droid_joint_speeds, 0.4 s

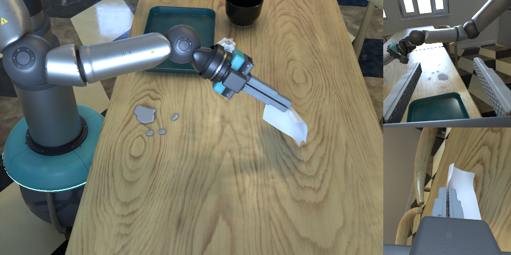R joints 28 35 -25 83 11 -42 107, 619 -307 845, 87 -11 -48, -49 -26 -83, 2. L joints 22 28 -8 95 118 -92 113, 356 55 984, -19 -98 -7, -98 19 1, 80. Torso joints 205. Camera 471 -953 1412, -3 71 -71, 100 6 2

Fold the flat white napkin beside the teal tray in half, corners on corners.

[0.00, 0.00, 0.00, 0.00, 0.00, 0.00, 0.00, 0.94, 0.00, 0.00, 0.00, 0.00, 0.00, 0.00, 0.00, 0.00, 0.000]
